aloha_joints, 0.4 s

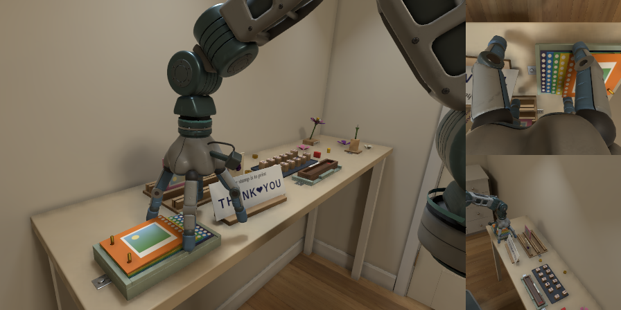R joints -22 22 28 102 0 49 -32, 616 62 848, 1 0 -100, 85 53 1, 156, tips 0 -94 157, 82 0 163, 0 82 163, -94 0 157. Torso joints 541. Base. Camera 330 420 1106, 48 -83 -29, -86 -51 4
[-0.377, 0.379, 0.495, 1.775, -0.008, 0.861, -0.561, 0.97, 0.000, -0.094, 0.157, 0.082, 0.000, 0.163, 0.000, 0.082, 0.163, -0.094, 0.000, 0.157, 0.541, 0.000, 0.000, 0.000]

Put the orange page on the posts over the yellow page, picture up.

[-0.376, 0.379, 0.492, 1.780, 0.001, 0.856, -0.569, 0.96, 0.000, -0.093, 0.158, 0.081, 0.000, 0.161, 0.000, 0.081, 0.161, -0.093, 0.000, 0.158, 0.541, 0.000, 0.000, 0.000]
